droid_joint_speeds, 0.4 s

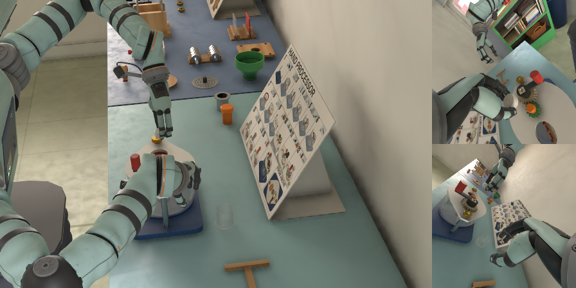R joints 63 76 -46 121 106 -50 10, 471 -140 207, 13 22 -97, 48 84 26, 36, tips 12 15 105, 20 63 105, 5 64 106. L joints 106 72 -88 119 126 -51 2, 433 96 222, 0 2 -100, -27 96 2, 23, tips 13 -20 105, 20 -57 105, 6 -55 105. Torso joints 235. Base. Camera 419 -1298 1082, 8 83 -55, 99 -12 -4

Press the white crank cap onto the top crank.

[0.00, 0.00, 0.00, 0.00, 0.00, 0.00, 0.00, 0.55, 0.000, 0.000, 0.000, 0.000, 0.000, 0.000, 0.000, 0.000, 0.000, 0.00, -0.29, -0.10, 0.06, -0.47, 0.22, 0.40, 0.90, 0.000, 0.000, 0.000, 0.000, 0.000, 0.000, 0.000, 0.000, 0.000, 0.000, 0.000, 0.000, 0.000]
